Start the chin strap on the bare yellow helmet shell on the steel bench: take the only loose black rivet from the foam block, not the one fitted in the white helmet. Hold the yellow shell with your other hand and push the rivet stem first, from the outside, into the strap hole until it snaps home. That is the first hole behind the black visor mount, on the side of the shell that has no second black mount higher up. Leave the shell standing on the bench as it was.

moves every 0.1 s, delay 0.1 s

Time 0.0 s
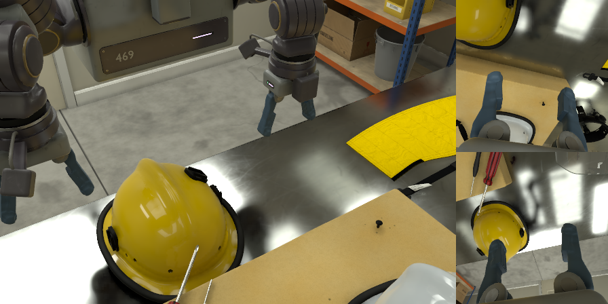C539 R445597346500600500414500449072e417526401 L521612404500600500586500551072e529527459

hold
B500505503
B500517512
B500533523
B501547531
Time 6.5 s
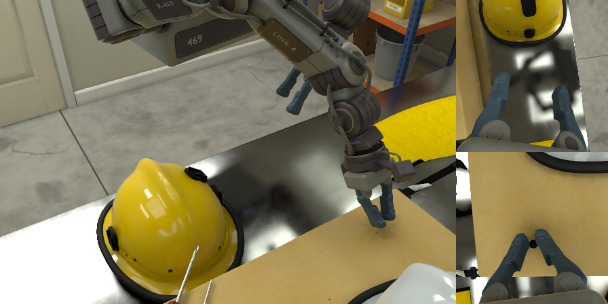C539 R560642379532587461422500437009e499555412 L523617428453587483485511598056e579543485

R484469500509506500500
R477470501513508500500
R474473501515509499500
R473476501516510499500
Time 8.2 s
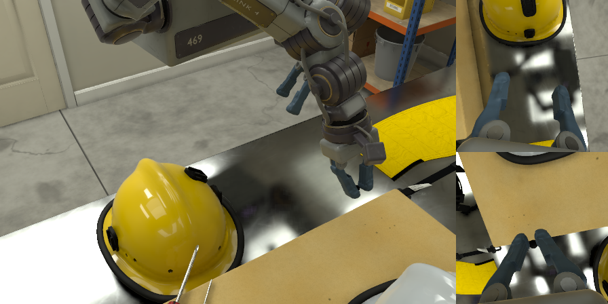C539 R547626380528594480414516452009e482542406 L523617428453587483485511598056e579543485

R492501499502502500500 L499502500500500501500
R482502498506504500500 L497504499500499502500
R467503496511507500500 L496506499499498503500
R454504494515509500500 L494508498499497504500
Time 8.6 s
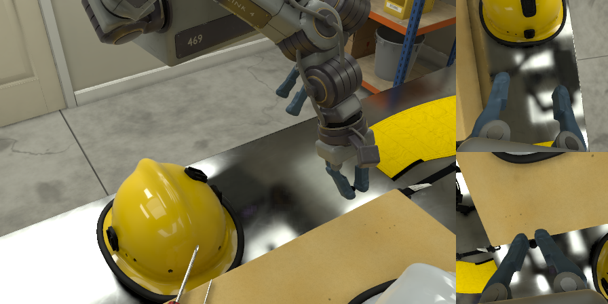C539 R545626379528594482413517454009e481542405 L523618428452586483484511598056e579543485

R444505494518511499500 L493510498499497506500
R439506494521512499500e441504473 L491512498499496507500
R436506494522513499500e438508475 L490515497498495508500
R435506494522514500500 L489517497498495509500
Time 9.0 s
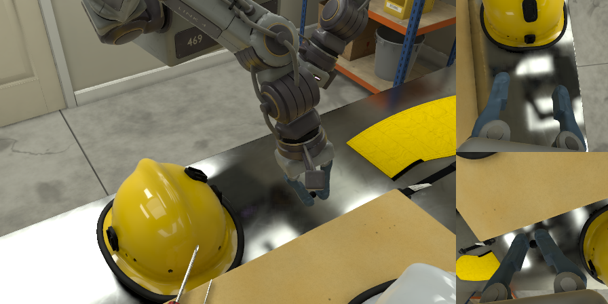C539 R528627377528596497409526469009e467541398 L521621428448583480480511597056e581547484

R435506494522514500500 L488518497498494510500
R435506493523514500500 L488518497498494510500
R434507493523513499500 L488518497498494511500
R434506493523513499500 L488518496498494511500
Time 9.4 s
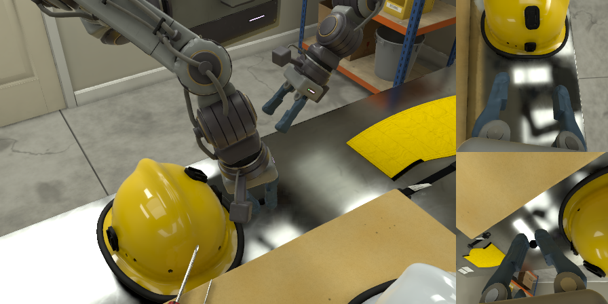C539 R508629375530594515406531489009e448544392 L517627427441577475473510596056e584553482

R435506494522513499500 L488518497498494511500
R435506494522513500500 L488518497498494510500
R435506494522514500500 L488518497498494510500
R435505493523514500500 L488518496498494510500
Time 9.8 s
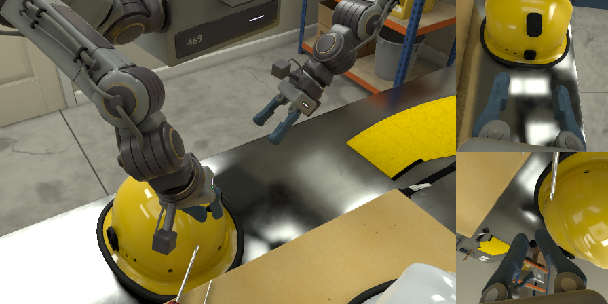C539 R488631373534588532406533510009e431549392 L513632426434569470466509594056e586561480

R435505493523514499500 L488519496498494510500
R435505492523513499500 L488519497498494510500
R435505492522513499500 L488519497497494510500
R435505492522513500500 L488518497497493511500
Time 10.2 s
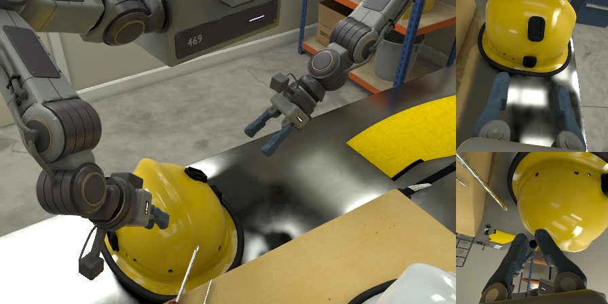C539 R468633371541578547410529531009e421554393 L510638425429561464459507591056e588570478

R439508493522514500500 L488518496498493511500
R444512494522514500500 L488518497498494511500
R455522495522514500500 L488520496498494510500
R466532497522513499500 L487521495498494510500
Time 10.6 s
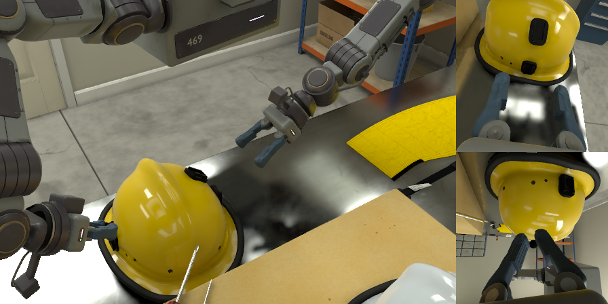C539 R450635369550566557416521550009e420559392 L506644423425552458453503588056e588581477

R480545500522513500500 L487522495498495508500
R490553503521512500500 L488521494498496506500
R498555506518511500500 L489520494499497504500
R503552507515510500500 L490518494499498503500
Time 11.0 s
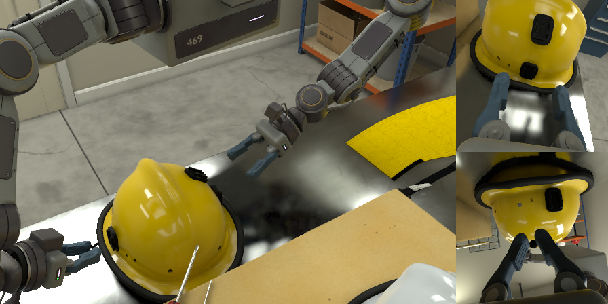C539 R444648369558551564423508563009e421575387 L502650422424545453448501586056e587591476

R506543510510508500500 L492515495
R510533512506506500500 L493511496
R509521510 L496507498500499501500
hold
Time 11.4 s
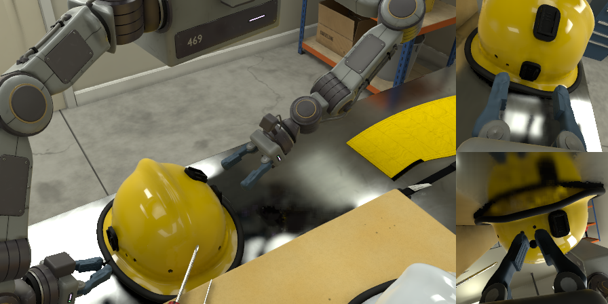C539 R446662372563543565428500570009e422592388 L499655420423543452447500585056e583598475

hold
hold
hold
hold
R501502502500501500500 L494503495500500500492
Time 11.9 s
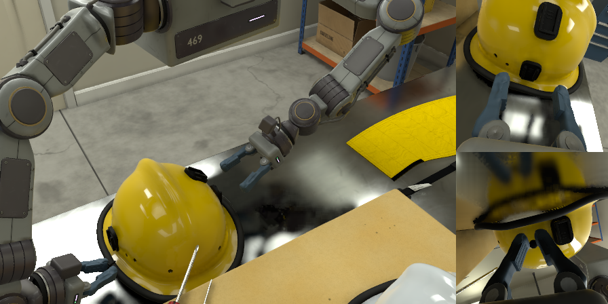C539 R447663373564543564429500570009e422592388 L499656420423542452447500585056e583598475

R502504504 L487506490
R503506506500502500500 L481509486
R503505507500502500500 L480510486
R504504507500502500500 L482509487
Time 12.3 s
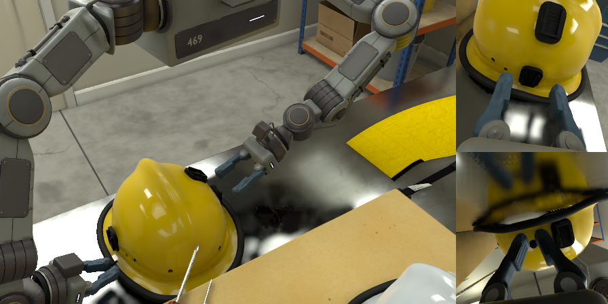C539 R448664374564543563430500571009e421592388 L495657417423542452447500585048e581600472

R504502506 L485508490
L490505493
hold
L498501499
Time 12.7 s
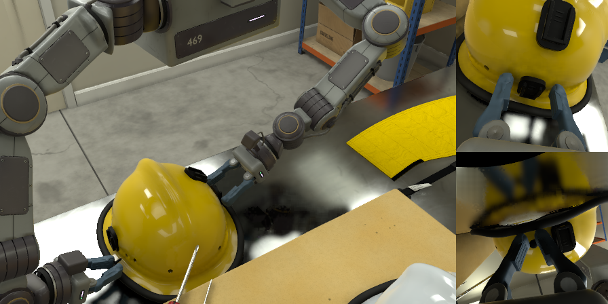C539 R449665376565543562431500572009e419592389 L491660414423542452447500585048e576603469

L499500500500500500460
L499500500500500500460
L500500500500500500460
hold
L500500501500501500460
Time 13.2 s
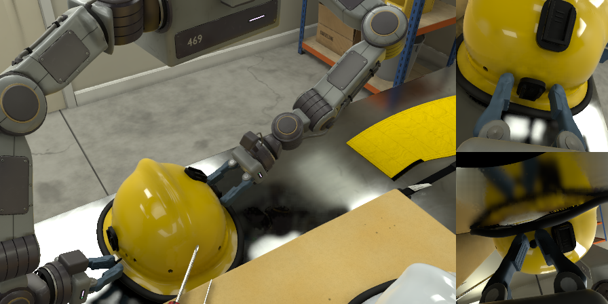C539 R449665376565543562431500572009e419592389 L490660414423542452447500585041e575603469

L500501499500500500463
hold
hold
hold
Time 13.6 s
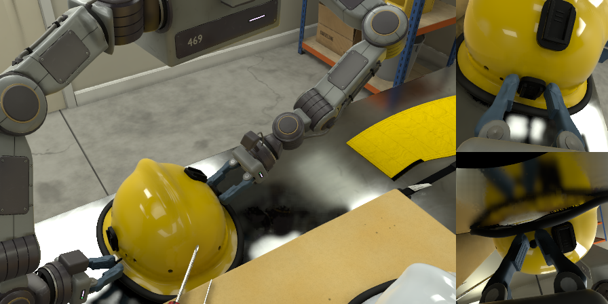C539 R449665376565543562431500572009e419592389 L490660414423542452447500585034e575603469

hold
hold
hold
R502500502
R504500505
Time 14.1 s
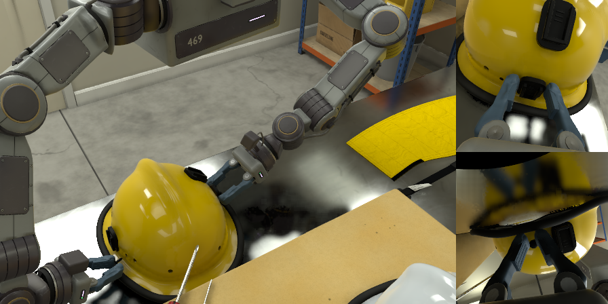C539 R449665376565543562431500572009e419592389 L490660414423542452447500585033e575603469

R506500507
R507500508
R508501507
R507500506
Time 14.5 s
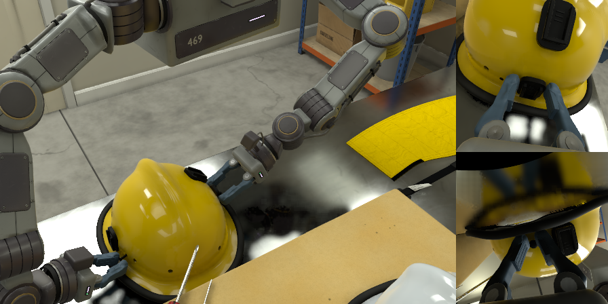C539 R451665378565543562431500572009e418591389 L490660414423542452447500585033e575603469

R505500504
hold
hold
R501500502500500500500
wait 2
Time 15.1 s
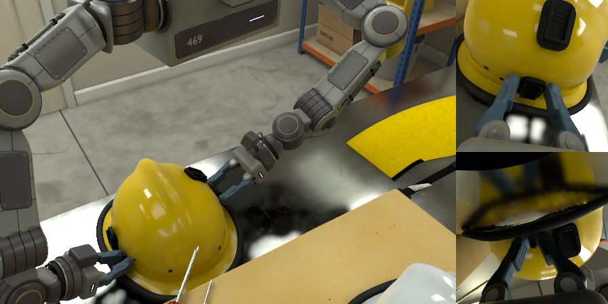C539 R452665379565543562431500572009e418590389 L490660414423542452447500585033e575603469

R501501501498500502500
R500502500497500504500
R500503500494500506500
R500503499492500508500
